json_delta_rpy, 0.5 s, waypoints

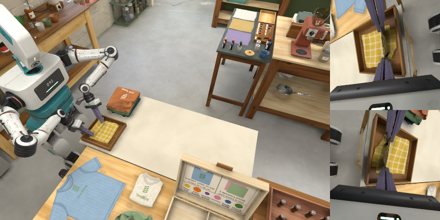R 355 -49 842, 45 25 -86, 89 0 46, 2. L 357 71 843, 45 -26 -85, -88 1 -47, 2. Base. Camera 1103 -588 2018, -24 60 -76, 93 37 0

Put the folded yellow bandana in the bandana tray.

{"right": {"position": {"x": 0.1, "y": -0.7, "z": -0.2}, "rotation": {"roll": -0.1, "pitch": 0.0, "yaw": -0.1}, "grip": 0.39}, "left": {"position": {"x": 0.1, "y": 0.7, "z": -0.2}, "rotation": {"roll": 0.0, "pitch": 0.5, "yaw": 0.1}, "grip": 0.30}}
